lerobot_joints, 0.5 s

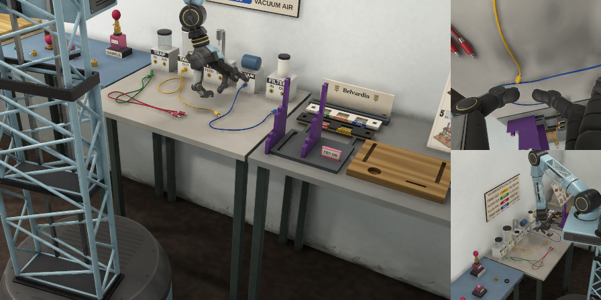R joints 30 63 -6 125 48 -20 -47, 400 -351 71, -9 -34 -94, 86 -50 10, 20, tips 0 -23 158, 30 125 157, 0 21 160, -30 125 157. Torso joints 728. Camera -1152 -865 830, 82 25 -52, 31 -95 3
{"j1.pos": 29.6, "j2.pos": 62.7, "j3.pos": -5.6, "j4.pos": 124.9, "j5.pos": 47.7, "j6.pos": -19.9, "j7.pos": -47.3, "grip.pos": 13, "thumb_x.pos": 0.0, "thumb_y.pos": -22.8, "thumb_z.pos": 158.0, "index_x.pos": 30.3, "index_y.pos": 124.6, "index_z.pos": 157.1, "middle_x.pos": 0.0, "middle_y.pos": 20.7, "middle_z.pos": 159.9, "ring_x.pos": -30.3, "ring_y.pos": 124.8, "ring_z.pos": 156.9, "t1.pos": 727.9}

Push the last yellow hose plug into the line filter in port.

{"j1.pos": 23.7, "j2.pos": 64.3, "j3.pos": -10.9, "j4.pos": 122.0, "j5.pos": 64.3, "j6.pos": -12.2, "j7.pos": -45.7, "grip.pos": 13, "thumb_x.pos": 0.0, "thumb_y.pos": -22.8, "thumb_z.pos": 157.9, "index_x.pos": 30.3, "index_y.pos": 124.8, "index_z.pos": 157.0, "middle_x.pos": 0.0, "middle_y.pos": 20.8, "middle_z.pos": 159.9, "ring_x.pos": -30.3, "ring_y.pos": 124.7, "ring_z.pos": 156.9, "t1.pos": 727.8}
